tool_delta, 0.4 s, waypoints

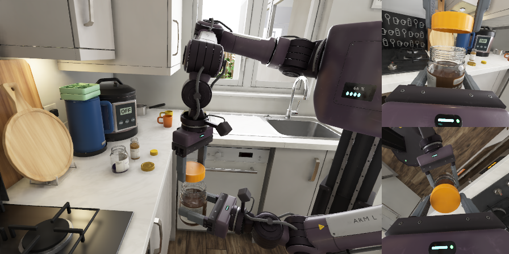R 15 290 462, 0 100 0, -62 0 -78, 72. L 15 394 459, -91 0 43, 43 0 91, 75. Camera 477, 2 34 94, 100 -4 0

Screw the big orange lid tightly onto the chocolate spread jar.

R510499500500500490490 L501501500500500500490
